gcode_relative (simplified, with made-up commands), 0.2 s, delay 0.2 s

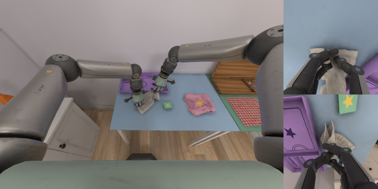R 592 -100 904, 0 25 -97, -100 1 0, 0, tips 0 0 140, 23 -13 140, 0 11 151, -23 -13 140. L 521 25 826, 0 -4 -100, 88 47 -2, 6, tips 0 16 144, 23 10 141, 0 -8 148, -23 4 144. Base. Head 0 52. Camera 132 -1 1441, 62 0 -79, 0 -100 0

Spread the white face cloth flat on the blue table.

T1 G91 G1 X-0.6 Y0.3 Z1.0 A-0.8 B-0.8 C0.0 S0.0
T2 G91 G1 X3.8 Y3.9 Z8.9 A0.4 B-1.0 C-1.8 S0.0
